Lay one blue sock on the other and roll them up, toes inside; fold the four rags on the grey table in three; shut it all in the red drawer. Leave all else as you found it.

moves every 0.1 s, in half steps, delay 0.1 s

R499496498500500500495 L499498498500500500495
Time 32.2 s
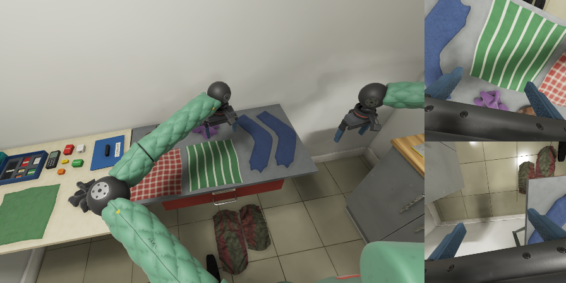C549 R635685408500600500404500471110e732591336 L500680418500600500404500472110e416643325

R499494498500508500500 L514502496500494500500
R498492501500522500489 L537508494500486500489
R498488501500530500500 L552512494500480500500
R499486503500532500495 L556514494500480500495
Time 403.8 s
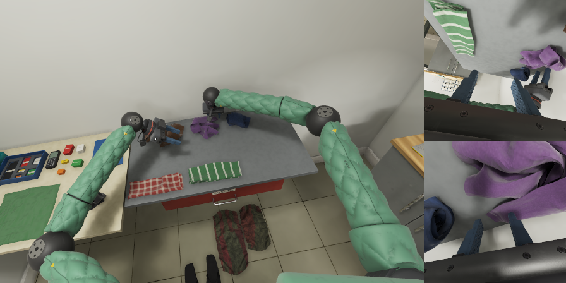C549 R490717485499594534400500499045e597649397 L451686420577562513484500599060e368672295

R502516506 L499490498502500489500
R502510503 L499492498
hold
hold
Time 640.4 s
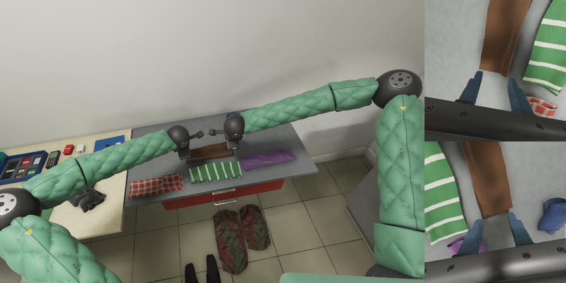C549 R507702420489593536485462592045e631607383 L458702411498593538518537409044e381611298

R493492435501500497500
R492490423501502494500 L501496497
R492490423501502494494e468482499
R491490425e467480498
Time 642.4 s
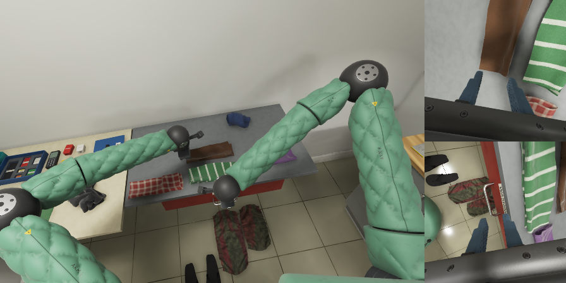C549 R499710358494593537484462591025e603597382 L458702411498593538518538409044e381611298

hold
hold
hold
R503520501501500502500
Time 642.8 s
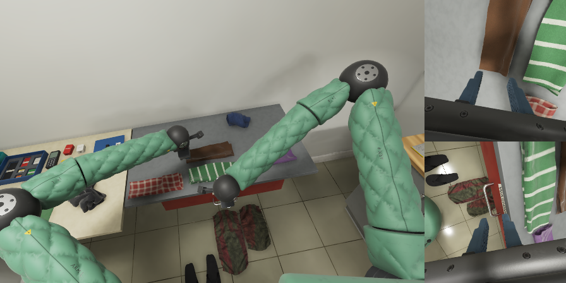C549 R499710359494593537484462591025e603597382 L458702411498593538518538409044e381611298

R503542501
R503550501503500501500
R501550502506500501500e472534516
R501550502e474534515
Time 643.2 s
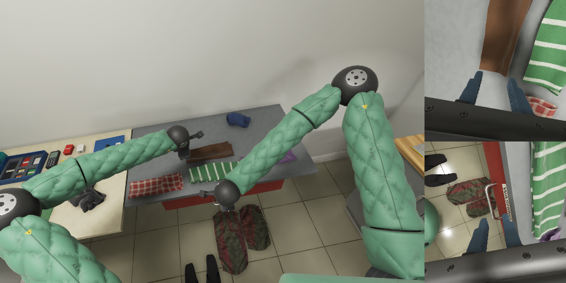C549 R499719359493592538485461591025e600602385 L458702411498593538518538409044e381611298

R503548501503502501500e478538517
R503548501504502502500e481542518
R504546502504500502500e481540515
R503530501
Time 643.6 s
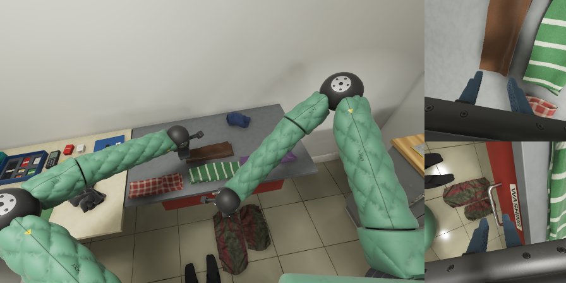C549 R499730360493591541486458590025e595609388 L458702411498593538518538409044e381611298

hold
hold
hold
L502498499
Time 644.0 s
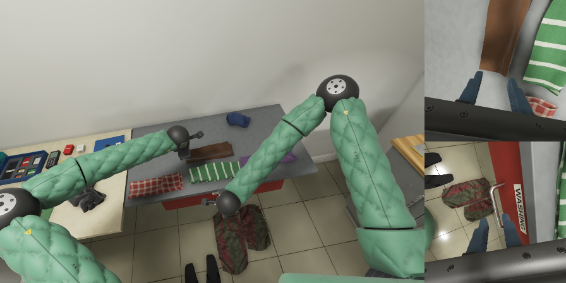C549 R499733360493591541486458590025e593611389 L458702411498593538518538409044e381610298

hold
Re496506505 Le502504513
R502498499e493504507 L502498499e503498515
R502500499e491502508 Le504494517
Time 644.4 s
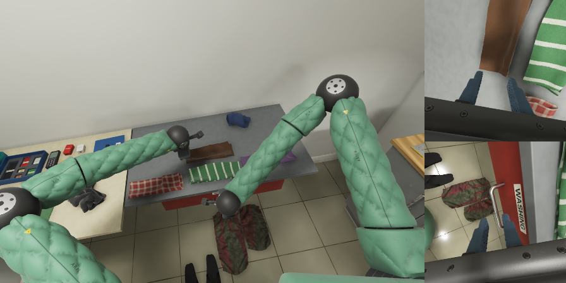C549 R499733360493591541486458590025e593611389 L458702411498593538518538409044e381610299

Re489502509 Le503496519
Re489500509 Le503492519
Re488500511 Le503490519
Re488500511 Le504490521
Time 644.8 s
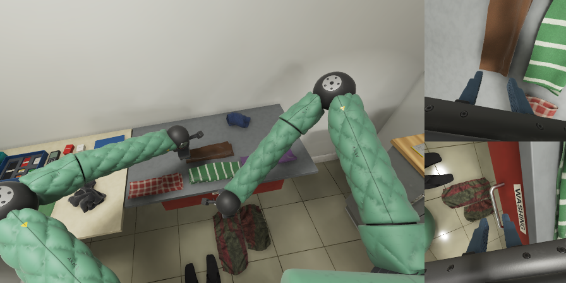C549 R499733360493591541486458590025e591610390 L458702411498593538518538409044e381607300

Re488498511 Le504486521
Re488500511 Le504486521
Re488500511 Le504488521
Re488498511 Le504488521
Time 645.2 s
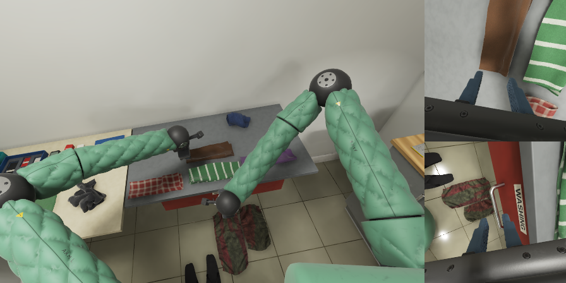C549 R499733360493591541486458590025e588608392 L458702411498593538518538409044e381602303

Re487498509 Le506488523
Re488498508 Le506486523
Re488498508 Le506488523
Re490498507 Le507488522
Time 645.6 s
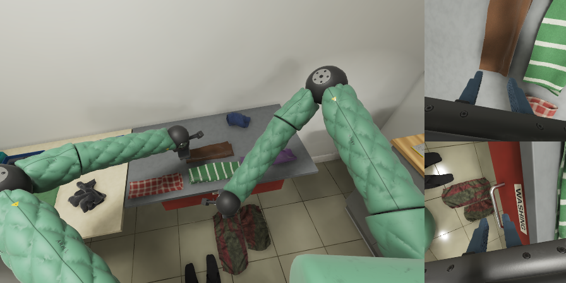C549 R499733360493591541486458590025e585606394 L458702411498593538518538409044e382597305

Re492498506 Le506490520
R502496499e493500504 Le505494518
Re495500503 Le505496518
Re495500503 Le506498516
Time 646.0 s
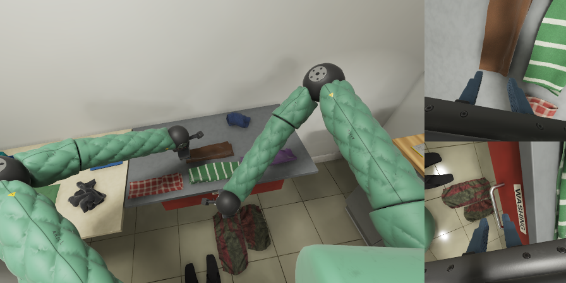C549 R499733360493591541486458590025e583604395 L458702411498593538518538409044e382593308

R502496499e497500502 Le504500514
L503494498
hold
hold
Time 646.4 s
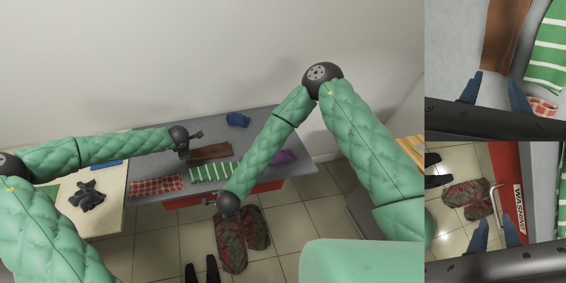C549 R499733360493591541486458590025e582604395 L458702411498593538518538409044e382591309

hold
L501496497
hold
hold
R504504499508500502500
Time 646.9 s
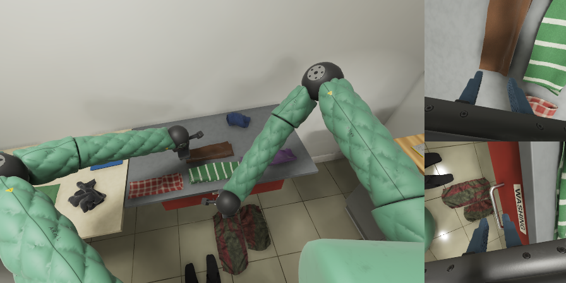C549 R499733360493591541486458590025e582604395 L458702411498593538518538409044e382591309

R506512501518500502500
R504516502521500503500
R505516504518500502500
R504514502518500502500
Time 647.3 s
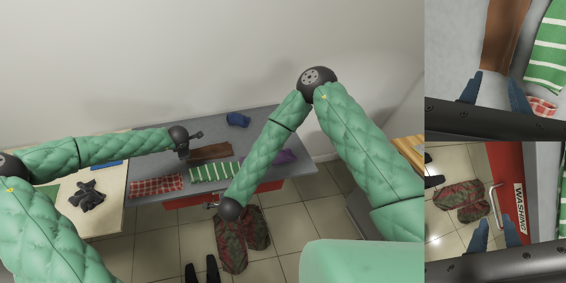C549 R500736360491586550486449585025e578607395 L458702411498593538518538409044e382591309

R506514501521500503500
R506514501521500503500e462528494
R504514502518500502500e468526495
R503516508511500502500e484520498
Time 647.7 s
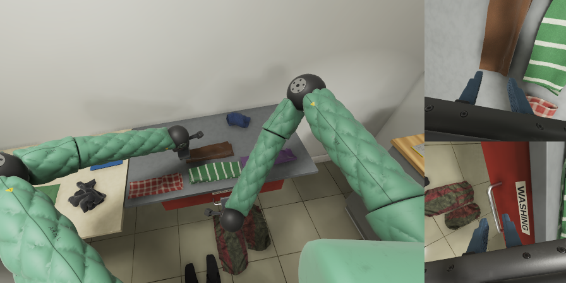C549 R500740361490577562487437576025e570613394 L458702411498593538518538409044e382591309

R502518513
R499516517
R499514517
R500516514
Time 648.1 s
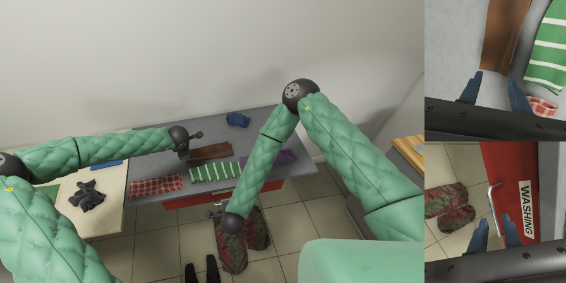C549 R500744364489574566488433573025e568616394 L458702411498593538518538409044e382591309

R500516514
R498516516
R497514514
R501508509
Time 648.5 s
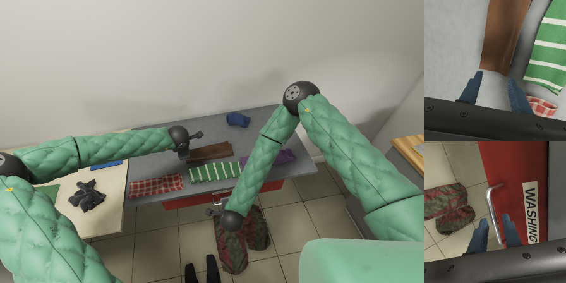C549 R500748367489574566488433573025e569619394 L458702411498593538518538409044e382591309

R502500503
hold
hold
R501496497500500500494
R501498497500500500487
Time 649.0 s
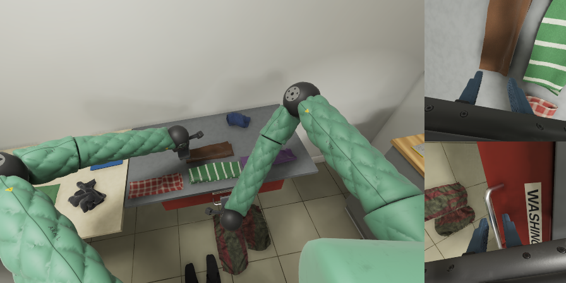C549 R500749369489574566488433573025e570620394 L458702411498593538518538409044e382591309

hold
R502498499501502502489
hold
R500496500500500500500
